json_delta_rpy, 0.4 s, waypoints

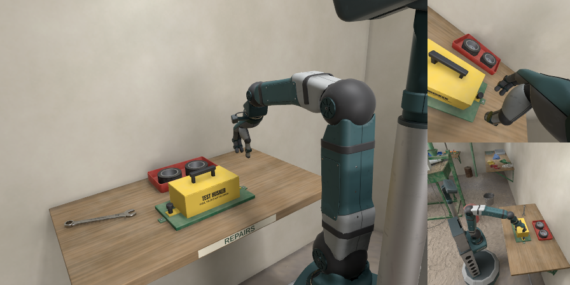R 448 -254 1030, -5 4 -100, 82 -57 -6, 52, tips 15 13 124, 24 81 126, 6 80 125. Base. Camera -68 630 1434, 55 -76 -34, -82 -56 -7

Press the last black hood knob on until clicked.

{"arm": {"position": {"x": -31.9, "y": 13.3, "z": -8.4}, "rotation": {"roll": 1.0, "pitch": 1.8, "yaw": -0.8}, "thumb": {"thumb_x": 0.1, "thumb_y": 0.1, "thumb_z": 0.0}, "index": {"index_x": -0.2, "index_y": 0.4, "index_z": -0.7}, "middle": {"middle_x": -0.1, "middle_y": 0.6, "middle_z": -0.7}}, "base": {"forward": 0.1, "left": 0.0, "turn_left": 0.0}}
